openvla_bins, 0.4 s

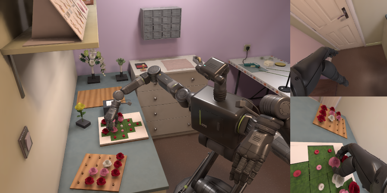R -216 212 1530, 2 88 48, -47 43 -77, 36, tips 15 20 124, 24 70 125, 6 71 125, -10 42 59, -22 40 54. L 315 231 719, 3 88 47, 74 -33 58, 96, tips 15 12 123, 21 -106 124, 4 -106 125, -13 -107 122, -28 -104 102. Base. Camera 973, -3 -88 -48

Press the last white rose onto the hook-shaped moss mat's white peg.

127 121 76 128 136 132 140 128 123 128 128 135 129 128 135 128 128 128 130 128 127 131 129 128 128 128 128 128 255 128 128 128 128 128 128 128 128 128 128 128 128 128 128 128 128 128 128
